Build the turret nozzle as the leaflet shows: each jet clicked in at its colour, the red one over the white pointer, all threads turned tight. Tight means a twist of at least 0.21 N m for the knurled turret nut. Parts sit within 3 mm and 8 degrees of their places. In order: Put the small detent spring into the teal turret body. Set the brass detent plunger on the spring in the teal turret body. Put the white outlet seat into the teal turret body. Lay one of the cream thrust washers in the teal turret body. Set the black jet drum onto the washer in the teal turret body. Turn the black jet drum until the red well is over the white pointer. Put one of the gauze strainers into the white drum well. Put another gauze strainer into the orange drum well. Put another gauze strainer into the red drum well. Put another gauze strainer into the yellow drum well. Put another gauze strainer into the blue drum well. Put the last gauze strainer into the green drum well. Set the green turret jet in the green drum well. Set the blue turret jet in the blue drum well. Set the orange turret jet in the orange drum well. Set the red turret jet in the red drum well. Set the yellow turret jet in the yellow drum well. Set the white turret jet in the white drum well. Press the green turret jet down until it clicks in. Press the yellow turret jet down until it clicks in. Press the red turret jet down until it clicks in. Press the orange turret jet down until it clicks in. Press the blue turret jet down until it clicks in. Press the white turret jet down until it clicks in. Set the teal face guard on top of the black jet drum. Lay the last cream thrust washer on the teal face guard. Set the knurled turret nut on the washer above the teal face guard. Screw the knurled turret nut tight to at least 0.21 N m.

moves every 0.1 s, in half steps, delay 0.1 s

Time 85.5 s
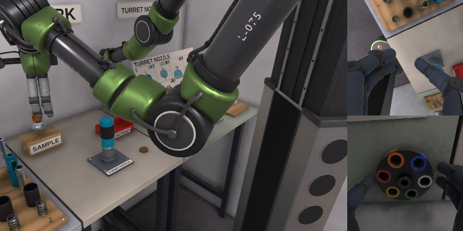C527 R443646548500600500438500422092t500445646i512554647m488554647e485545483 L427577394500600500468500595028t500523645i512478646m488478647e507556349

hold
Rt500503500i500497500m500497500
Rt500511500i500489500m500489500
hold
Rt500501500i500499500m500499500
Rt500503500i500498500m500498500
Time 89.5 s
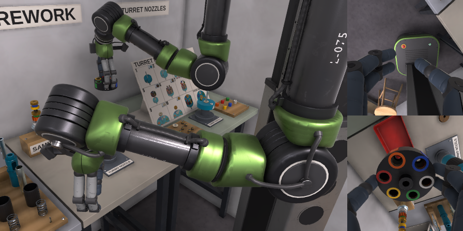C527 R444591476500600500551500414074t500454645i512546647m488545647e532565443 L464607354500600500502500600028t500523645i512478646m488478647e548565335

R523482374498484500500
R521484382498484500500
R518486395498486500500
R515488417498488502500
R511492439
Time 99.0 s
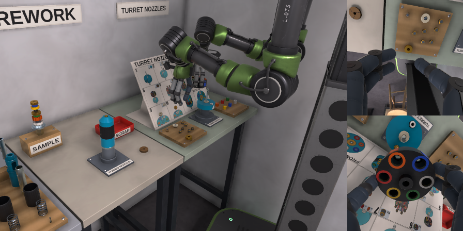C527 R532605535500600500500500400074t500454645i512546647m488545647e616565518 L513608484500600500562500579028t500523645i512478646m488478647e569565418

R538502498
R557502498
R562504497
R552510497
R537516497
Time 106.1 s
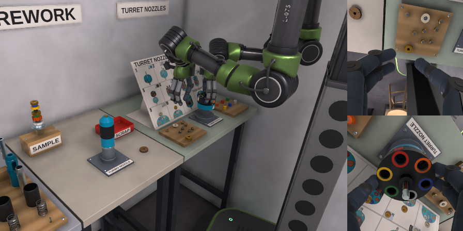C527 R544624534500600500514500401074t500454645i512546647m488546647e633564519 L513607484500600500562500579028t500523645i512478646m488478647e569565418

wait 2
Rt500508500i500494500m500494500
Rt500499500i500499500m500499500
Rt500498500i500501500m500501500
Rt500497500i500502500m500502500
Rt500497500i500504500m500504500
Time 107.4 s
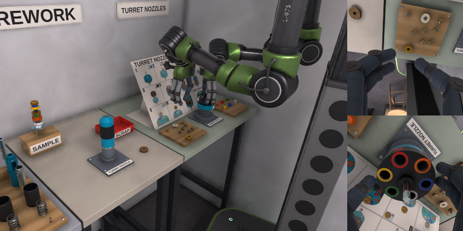C527 R544624534500600500515500401088t500447645i512552647m488552647e633564519 L513608484500600500562500579028t500523645i512478646m488478647e569565418

R501498498498442499500
R501500498497408500500
R501500498499390502500
R500498500500406503500
R500498500502442504500
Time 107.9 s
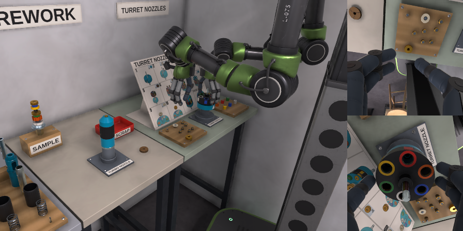C527 R544625534501600499563499422088t500447645i512552647m488552647e641562517 L513607484500600500562500579028t500523645i512478646m488478647e569565418

hold
R500498500502494501500
hold
hold
Rt500506500i500492500m500495500
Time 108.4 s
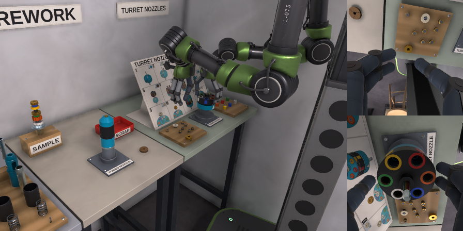C527 R543624534500600500575500434088t500447645i512552647m488552647e643561516 L513608484500600500562500579028t500523645i512478646m488478647e569565418

Ri500490500
Rt500506500i500495500m500495500
Rt500506500i500501500m500495500
Rt500501500m500495500
Rt500503500i500498500m500498500
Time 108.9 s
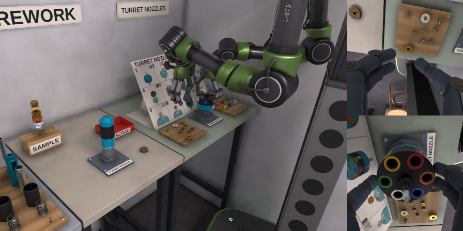C527 R544624534500600500575500434078t500453645i512548647m488547647e643561516 L513608484500600500562500579028t500523645i512478646m488478647e569565418

Rt500508500i500493500m500494500
Rt500514500i500488500m500490500
Rt500516499i500488500m500487500
Rt500516498i500487499m500486499
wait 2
R501496498
R501492498500506500500
R504492498500538500500
R504494498500576500500
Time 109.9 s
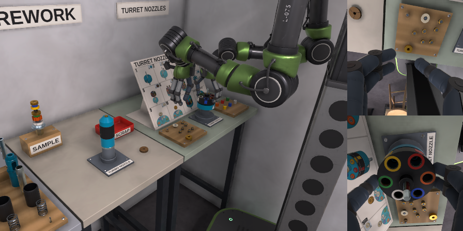C527 R544624534500600500573500432074t500455645i512546647m488546647e642562517 L513608484500600500562500579028t500523645i512478646m488478647e569565418

R503496500500604500500
R502498501500614500500
R501498498500616500500
R501498498501610498500
R501496498501576498500
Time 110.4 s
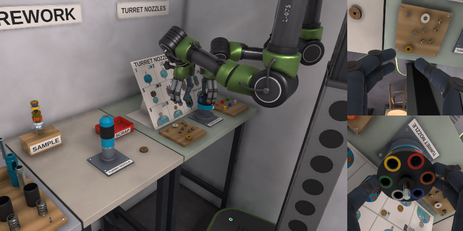C527 R544624534499600499505499400074t500455645i512546647m488546646e630564518 L513608484500600500562500579028t500523645i512478646m488478647e569565418

R503498500501540498500
R503502500
R503506500
R501506498
hold
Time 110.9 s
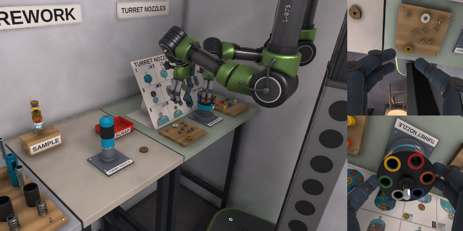C527 R544624534500600500479500402074t500455645i512546647m488546646e627564518 L513607484500600500562500579028t500523645i512478646m488478647e569565418

hold
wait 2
Rt500512500i500491500m500490500
Rt500504500i500497500m500497500
Rt500499500i500501500m500501500
Rt500498500i500502500m500502500
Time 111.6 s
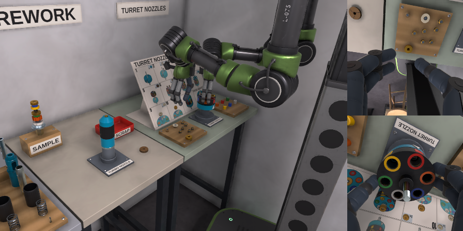C527 R544624534500600500480500402079t500452645i512548647m488549647e627564518 L513608484500600500562500579028t500523645i512478646m488478647e569565418

Rt500497500i500503500m500503500
Rt500496500i500504500m500504500
Rt500494500i500505500m500505500
Ri500503500m500502500
Rt500498500i500501500m500501500
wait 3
R503482500 L502518504500504500500t500496500i500504500m500506500
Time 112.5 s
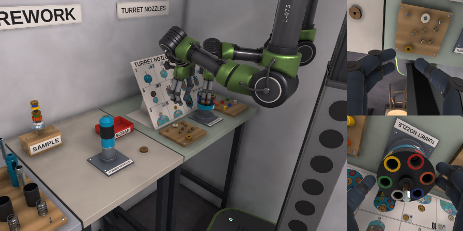C527 R544624534500600500480500402088t500447645i512552647m488552647e627564518 L513608484500600500562500579028t500523645i512478646m488478647e569565418

R503462500 L504540511500506500500
R501438498 L505572519500512500500t500496500i500504500
R503424500 L505596525502514501500i500501500m500502499
R506426502 L507610526502516501500t500495498i500504499m500504498
R512440507 L505608525502516501500t500499500i500501500m500502500
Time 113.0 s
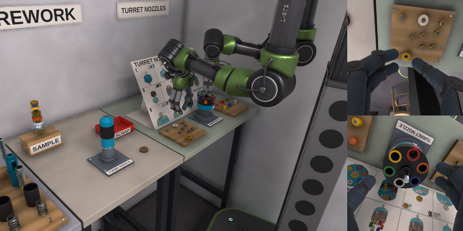C527 R544614534500600500480500402088t500447645i512552647m488552647e627564518 L513621488500600500567500574018t500518645i512482646m488484646e568565419

R529464522500498500500 L506590521500514500500t500497499i500503499m500503499
R549486535 L506566515502510501500t500496499i500503499m500504499
R571506552500496500500 L504538508t500500501i500500501m500499500
R588518560500494500500 Lt500502501i500499501m500497501
R601526563500494500500
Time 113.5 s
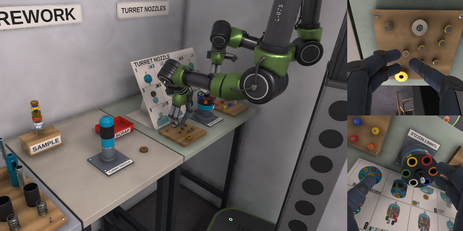C527 R555609543500600499482499402088t500447645i512552647m488552647e637563516 L514637492500600500573500569013t500516645i512484646m488486646e564565422

R605530559502494501500 L503498500500500500500
R608532546503492500500
R602530531503492500500
R585524516
R565516507502496501500
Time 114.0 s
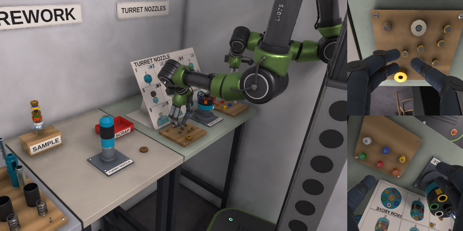C527 R577616553500600500487500401088t500447645i512552647m488552647e654556503 L514637492500600500573500569015t500517645i512484646m488485646e564565422

R538508501
R517504498500498500500
hold
hold
hold
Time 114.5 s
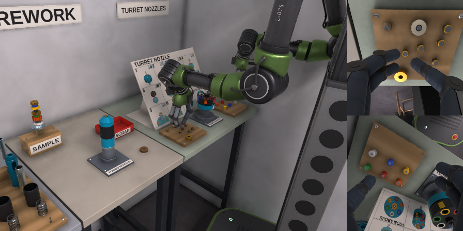C527 R582617553500600500488500401088t500447645i512552647m488552647e657554499 L514637492500600500573500569015t500517645i512484646m488485646e564565422

L504512495
L505524491
L505532491
L502534494
L503528497
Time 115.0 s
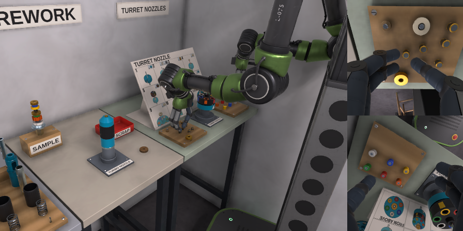C527 R582617553500600500488500401088t500447645i512552647m488552647e657554500 L515642491500600500573500569015t500517645i512484646m488485646e564565422

L501522498
hold
hold
hold
Lt500497500i500504500m500504500
Lt500496500i500505500
